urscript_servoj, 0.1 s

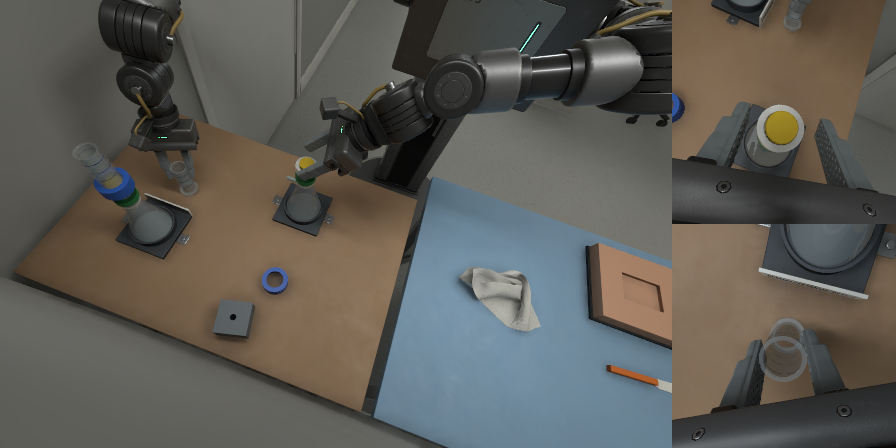R joints 104 63 -116 79 -63 11 -98, 565 -541 73, 23 11 -97, 44 -90 0, 34. L joints 112 -13 -112 81 -25 8 -62, 508 -259 199, 13 -66 -74, -98 -19 0, 60. Torso joints 652. Camera 873 -138 685, -46 -5 -89, -32 94 12
servoj([1.8186, 1.0963, -2.0289, 1.3840, -1.0958, 0.1908, -1.7040]) # right
rq_move(175) # right
servoj([1.9499, -0.2241, -1.9626, 1.4168, -0.4423, 0.1409, -1.0753]) # left
rq_move(116) # left
set_torso([0.652])

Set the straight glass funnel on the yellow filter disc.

servoj([1.8195, 1.0958, -2.0287, 1.3822, -1.0974, 0.1923, -1.7052]) # right
rq_move(255) # right
servoj([1.9516, -0.2216, -1.9618, 1.4194, -0.4428, 0.1415, -1.0749]) # left
